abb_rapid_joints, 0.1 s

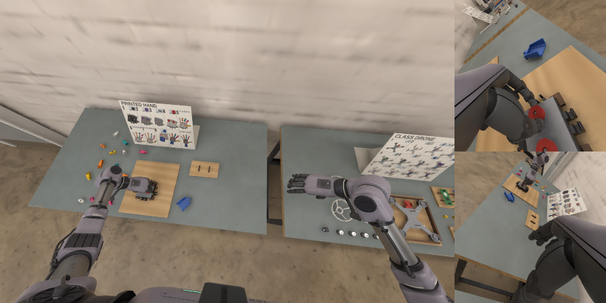R joints -12 55 130 82 -76 -48, 340 -300 299, 0 0 -100, 18 98 1, 96, tips 15 -12 123, 26 105 124, 5 106 125, -16 106 122, -40 102 103. L joints 0 38 63 78 -81 -112, 303 475 50, 0 0 -100, -8 100 0, 11, tips 19 -28 124, 22 -62 125, 5 -45 62, -12 -43 56, -28 -40 51. Torso joints 705. Base. Camera 218 6 944, 39 4 -92, 11 -99 0
T_ROB_R: MoveAbsJ [-11.8,54.5,129.5,82.0,-76.3,-48.4], vmax, fine, tool0;
T_ROB_R: g_MoveTo 96.0;
T_ROB_R: Set_thumb [15.0,-12.1,123.0];
T_ROB_R: Set_index [25.9,105.5,124.4];
T_ROB_R: Set_middle [5.0,106.4,125.3];
T_ROB_R: Set_ring [-16.1,106.2,121.7];
T_ROB_R: Set_little [-39.7,102.1,103.2];
T_ROB_L: MoveAbsJ [0.4,38.1,63.5,77.8,-81.2,-111.9], vmax, fine, tool0;
T_ROB_L: g_MoveTo 11.0;
T_ROB_L: Set_thumb [18.6,-27.7,124.3];
T_ROB_L: Set_index [21.8,-62.0,125.4];
T_ROB_L: Set_middle [5.0,-45.3,62.4];
T_ROB_L: Set_ring [-11.8,-42.6,55.7];
T_ROB_L: Set_little [-27.8,-40.5,51.2];
Set_torso [705.3];
Set_base [0.0,0.0,0.0];

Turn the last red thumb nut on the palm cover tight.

T_ROB_R: MoveAbsJ [-11.8,54.6,129.5,82.0,-76.2,-48.4], vmax, fine, tool0;
T_ROB_R: Set_thumb [15.0,-12.0,123.1];
T_ROB_R: Set_index [25.9,105.4,124.4];
T_ROB_R: Set_middle [5.0,106.3,125.3];
T_ROB_R: Set_ring [-16.1,106.2,121.8];
T_ROB_R: Set_little [-39.7,102.0,103.2];
T_ROB_L: MoveAbsJ [-0.2,38.3,64.1,78.5,-80.3,-111.0], vmax, fine, tool0;
T_ROB_L: Set_thumb [18.7,-27.9,124.1];
T_ROB_L: Set_index [21.8,-63.0,125.4];
T_ROB_L: Set_middle [5.0,-45.4,62.3];
T_ROB_L: Set_ring [-11.6,-42.5,56.0];
T_ROB_L: Set_little [-27.5,-40.1,51.2];
Set_base [0.0,0.1,0.0];
